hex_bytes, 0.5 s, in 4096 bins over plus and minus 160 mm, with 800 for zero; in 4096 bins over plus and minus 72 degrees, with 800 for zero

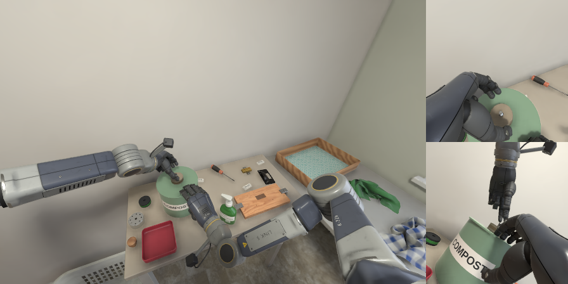R -97 544 383, -47 58 66, -34 -81 47, 62, tips 15 8 125, 21 86 125, 5 86 126, -12 86 122, -27 88 109. L -146 464 464, 45 88 14, 30 -1 -95, 60, tips 15 -9 124, 24 -84 125, 7 -84 125, -10 -41 66, -21 -39 59. Base. Camera 660, 0 58 82, 100 0 0

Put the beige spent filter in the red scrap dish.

8058018028008008008278008008008047F48018057F67F48008008008008008007D77FB8738017F6800626800800800800800800800800800800800800800800800800800800
